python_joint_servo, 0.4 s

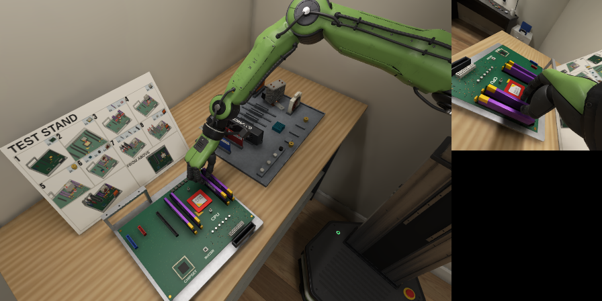R joints -50 104 81 13 107, 455 -538 70, 4 9 -100, 100 1 4, 9, tips 15 35 124, 24 58 125, 6 59 125, -10 43 56. Torso joints 704. Base. Camera 684 -168 730, -41 -48 -78, -76 65 0
arm.servo_j([-0.868, 1.816, 1.415, 0.231, 1.865])
arm.gripper.move(0.009)
arm.move_thumb(0.015, 0.035, 0.124)
arm.move_index(0.024, 0.058, 0.125)
arm.move_middle(0.006, 0.059, 0.125)
arm.move_ring(-0.010, 0.043, 0.056)
torso.move(0.704)
base.move(0.000, 0.000, 0.000)

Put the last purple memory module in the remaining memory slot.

arm.servo_j([-0.866, 1.828, 1.461, 0.270, 1.851])
arm.gripper.move(0.011)
arm.move_thumb(0.015, 0.033, 0.124)
arm.move_index(0.024, 0.057, 0.125)
